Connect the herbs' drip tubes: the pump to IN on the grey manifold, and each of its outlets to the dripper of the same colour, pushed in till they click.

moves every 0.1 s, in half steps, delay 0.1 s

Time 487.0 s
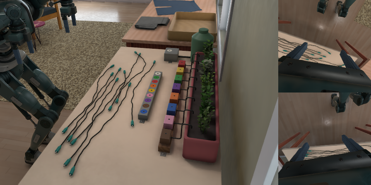C532 R363628532500600500510500600110e305606499 L400620611500600500510500599110e387571685

hold
B503498499
B509494498
B519488495
B528482493
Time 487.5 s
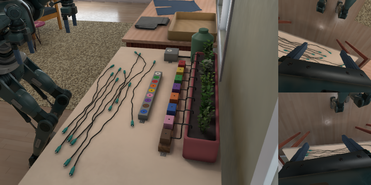C532 R365628530501600500510500599110e306606497 L402619609500600500511500599110e388571684

B537476491
B543472489
B549468487
B553466486
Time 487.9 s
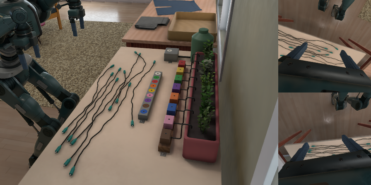C532 R377628516501600500513500599110e316606486 L417619593500600500514500599110e403571670

B555465486
B555464486
B554465486
B551467486
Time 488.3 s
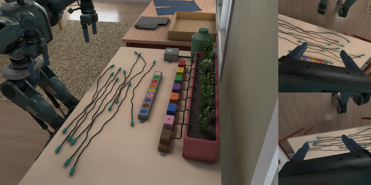C532 R395628494500600500517500598110e332606467 L437620570500600500518500598110e427571648

B547469487
B542473489
B534478492
B526483494
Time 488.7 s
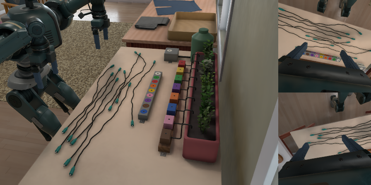C532 R408628476500600500521500598110e344606451 L453620550500600500522500598110e446571627

B517489495
B508495498
hold
hold
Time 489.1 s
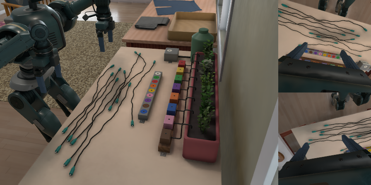C532 R412628470500600500522500598110e349606444 L458620543500600500523500597110e454571619

hold
hold
hold
R500508500e500508500 L500508500e500508500
R500522500e500522500 L500522500e500522500
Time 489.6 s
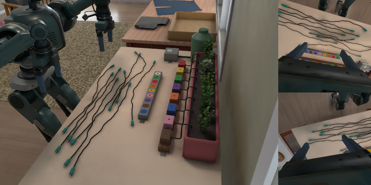C532 R412628470500600500522500598110e349606444 L458620544500600500523500597110e454571619

R500534500e500534500 L500534500e500534500
R500532500e502536499 L500532500e500534500
R500522500e502526499 L500522500e500524500
hold
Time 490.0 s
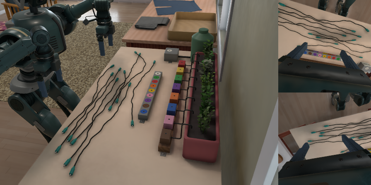C532 R412634470500600500522500598110e349612444 L458626544500600500523500597110e454577619

hold
hold
hold
E501500
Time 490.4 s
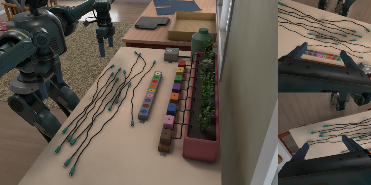C532 R412635470500600500522500598110e349613444 L458627544500600500523500597110e454578619

E516503
E543507
E571511
E585513
E577511
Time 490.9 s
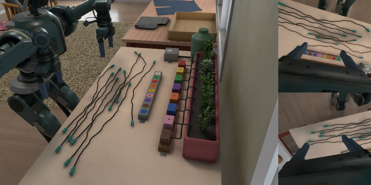C532 R412635470500600500522500598110e349613444 L458627544500600500523500597110e454579619

E550507
hold
hold
hold
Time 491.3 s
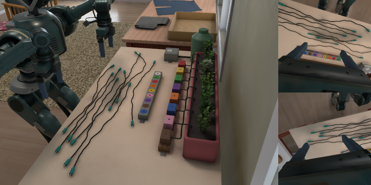C532 R412635470500600500522500598110e349613444 L458627544500600500523500597110e454579619

hold
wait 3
R502502501
R509506502504504499500
R515510505506508501500
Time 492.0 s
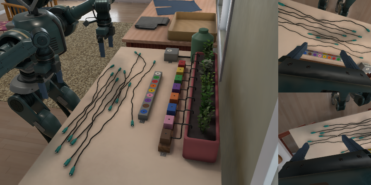C532 R412635470500600500522500598110e350613444 L458627544500600500523500597110e454579619

R525516509509512502500e526516496
R536522512511516502500e530514495
R542526515513520503500e536518498
R550528519513522505500e545524498
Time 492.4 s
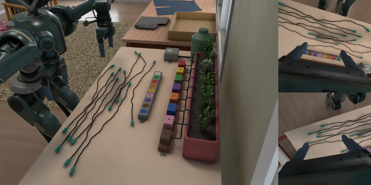C532 R417639472500600506530494595110e354616443 L458627544500600500523500597110e454578619

R557534526514524507500e556522502
R563538531512526507500e561522505
R566540536509528510500e570514509
R569542542505530513500e577510513
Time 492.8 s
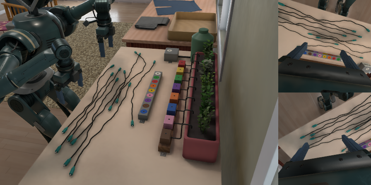C532 R429646477497599517548487587110e366621444 L458627544500600500523500597110e454579619

R572544545501530514500e582504518
R572546547495530515500e583496522
R570544545489532515500e582488526
R567542542480532513500e586480534
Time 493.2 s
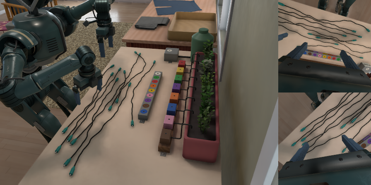C532 R444656487489597520567493574110e384622447 L458627544500600500523500597110e454579619

R566540536476532510500e580470537
R564538528471534507500e577462542
R561532517466534502500e572460545
R559524505462534496500e562458547 Le500496500
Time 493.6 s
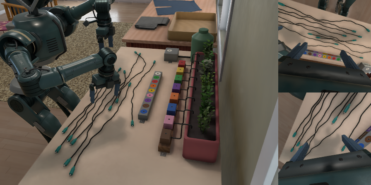C532 R459665495484599506583510554110e402616456 L458627544500600500523500597110e454579619

R556514495461532493500e556454549
R554506485460530489500e548454548
R554496477460530485500e540452548
R549486472463526482500e534450548
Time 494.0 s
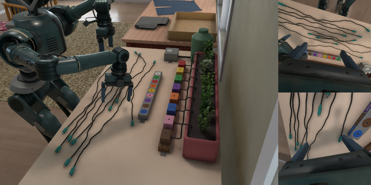C532 R471669494486597481594519528110e415606467 L458627544500600500523500597110e454578619

R546478469465522481500e524452544
R542474468469520481500e522460540
R536472471473518482500e516468533
R530472477478514485500e511474528
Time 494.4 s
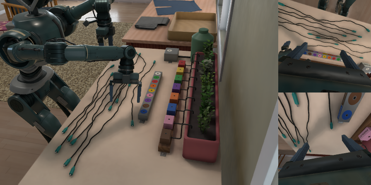C532 R482665488493590457599510506110e421596476 L458627544500600500523500597110e454578619

R523478482483510488500e507482521
R515484486488506491500e503486514
R506492492e502490508
hold
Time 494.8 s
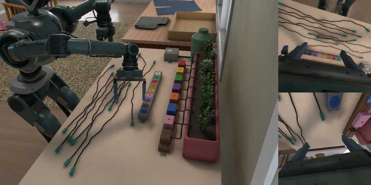C532 R487660484498584446600501497110e423592481 L458627544500600500523500597110e454578619

R500500500
hold
hold
R500516500500500500460 L509506514501494498460
R500536500500500498460 L521514530503486495460
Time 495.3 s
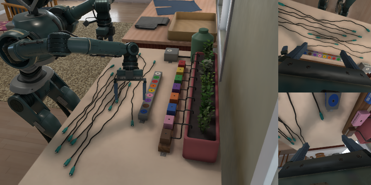C532 R487660484498584446600500497110e423591482 L458627544500600500522500598110e454578619

R502558500500500498460 L534524548504478493460
R500570500500500500460 L541530562506472490500
R500562502500500500460 L547532569508468490460
R500546502500500500460 L547532571508466490460
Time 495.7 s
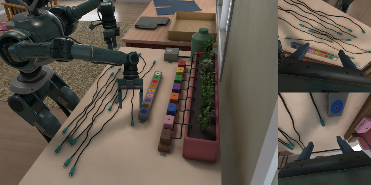C532 R487673484498584446600500497074e425597482 L466632555506600504504495600093e455579627

R502524500500500500460 L547532571508466490460
R500508500500500500468 L548532573509466488460
L547532571509468488460e497500540
L545532572507468488466
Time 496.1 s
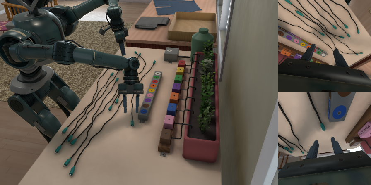C532 R487677484498584445600500497038e426600483 L476640571512598513478490597057e456581637

L547532571508468490500
L547534571508466490500
L547532571507466488500
L545532572507468488500
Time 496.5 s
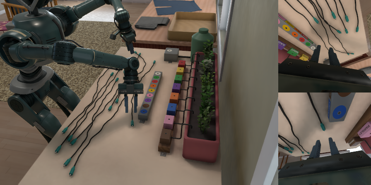C532 R487677484499584446600500497028e426600483 L487647587516596522453488588028e456582645

L545532572509468488500
L546532574509466488500e499510521
L545532572508466490500e500512518
L545530572508468490500e502514516
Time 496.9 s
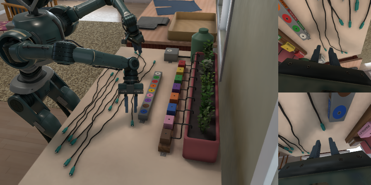C532 R487677484499584446600500497028e426600483 L497654602518593532432488572028e456585651

L545532572507468488500e501514514
L545532572507466488500e503520512
L545532572507466488500e504522509
L543534572507468488500
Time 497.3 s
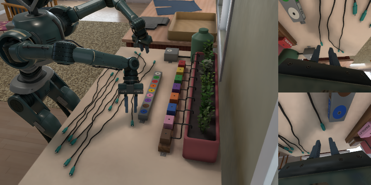C532 R487677484499584446600500497028e426600483 L507661618515590541415491552028e456589654

L542536568507470488500
L542540564508470490500e511546504
L538544559508472490500e511550502
L533548556506474490500
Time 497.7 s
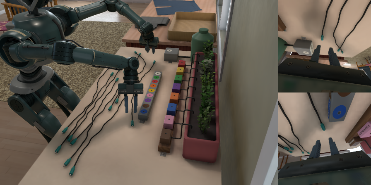C532 R487677484499584446600500497028e426600483 L516669633512586549405496530028e458596655

L526540543504480493500
L519528528505488495500
L509514514503494495500
hold
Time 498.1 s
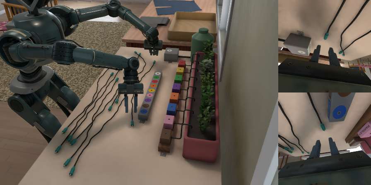C532 R487677484499584446600500497028e426600483 L521677641509584554401499517028e460604653

hold
hold
R503514503500496500500 L500514500498502500500
R504530507500492500500 L500530502498504500500
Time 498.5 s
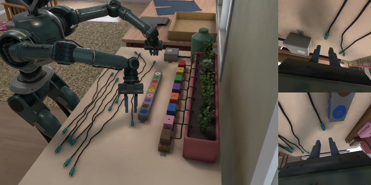C532 R487677484499584446600500497028e426600483 L522677641510584554401500517028e460604653

R505542511500490500500 L500544502500506502500
R503546512500490500500 L500548502500506502500
R502542508500494500500 L502544500500504500500
R500536502 L500536500
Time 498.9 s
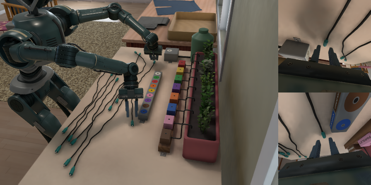C532 R488687486502584446600500504028e427604484 L522687642511584553402499521028e460608653

R502526500 L500528500e500524502
R500520500 L500520500e499520502
R500510500 Le500512500
R500504500 L500506500
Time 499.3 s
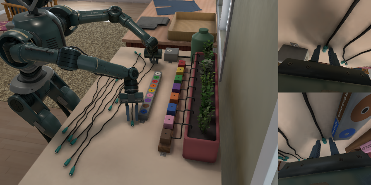C532 R488691486503584445600500504028e429608485 L522691642511584553402500521028e461613652

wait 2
R500502498 L500502502
R499500494500498502500 L500498502
Re496506491
L500500502
